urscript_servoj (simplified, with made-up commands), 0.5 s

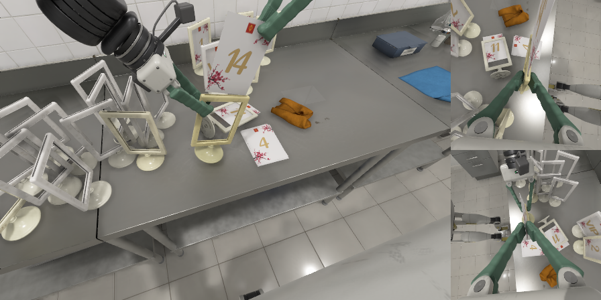R joints -14 128 67 104 -53 50 76, 541 -207 362, 0 64 -77, 100 -1 0, 1. L joints 128 15 -78 97 -69 11 -92, 540 -81 216, 0 -55 -84, -100 0 0, 9. Torso joints 397. Camera 204 -23 516, 56 -18 -81, -31 -95 0
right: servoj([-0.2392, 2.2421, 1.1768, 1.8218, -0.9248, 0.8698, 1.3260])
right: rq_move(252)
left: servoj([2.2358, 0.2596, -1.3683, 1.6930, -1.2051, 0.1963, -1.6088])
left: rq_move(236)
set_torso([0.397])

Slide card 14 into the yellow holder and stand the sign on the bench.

right: servoj([-0.2465, 2.2372, 1.1725, 1.8307, -0.9182, 0.8597, 1.3240])
right: rq_move(255)
left: rq_move(255)
